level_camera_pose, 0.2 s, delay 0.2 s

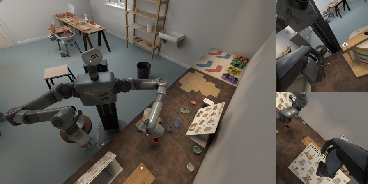R -269 721 257, 0 100 1, 81 1 -58, 14, tips 17 25 107, 26 67 109, 6 44 75, -13 40 67. L 68 890 421, -3 100 4, 83 5 -55, 0, tips 17 -37 107, 24 -52 109, 6 -44 66, -13 -41 59. Base. Camera 1859, 3 72 69, 100 -4 0
R433680314500600501581501442014t500500500i500500500m500500500r500500500 L517722355497600504583505445000t500500500i500500500m500500500r500500500 B500500500

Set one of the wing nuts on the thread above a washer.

R433680314500600501581500442014 L519714378498600508566507425001t501496498i500504498
